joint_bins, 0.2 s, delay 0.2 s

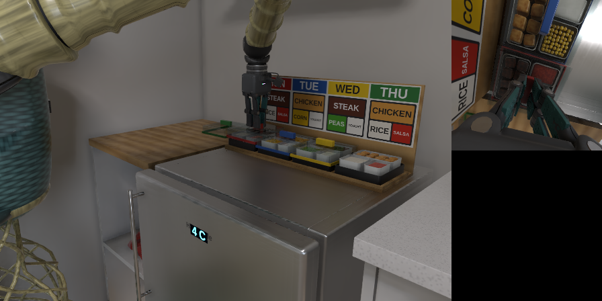R joints 115 25 57 96 -68 -66 -39, 777 -44 91, 2 2 -100, -99 -15 -2, 13. Torso joints 606. Base. Camera 76 -925 315, 53 80 -27, 83 -56 -1

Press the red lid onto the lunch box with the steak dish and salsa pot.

128 127 128 127 128 129 129 1 128 128 128 128
